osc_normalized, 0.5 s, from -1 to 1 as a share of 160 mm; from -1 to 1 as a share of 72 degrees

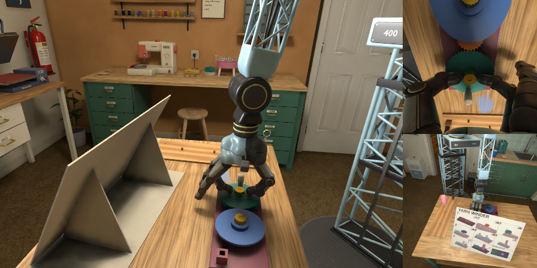R 653 -66 44, 0 0 -100, 79 -61 0, 33, tips 0 -29 158, 30 104 171, 0 26 160, -30 104 172. Camera 1010 379 463, -43 -81 -40, -89 46 2

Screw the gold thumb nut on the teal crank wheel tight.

[0.002, 0.004, -0.003, -0.001, -0.005, 0.511, 0.58, 0.000, 0.000, 0.000, 0.000, 0.058, -0.041, 0.000, -0.010, 0.005, 0.000, 0.065, -0.046]
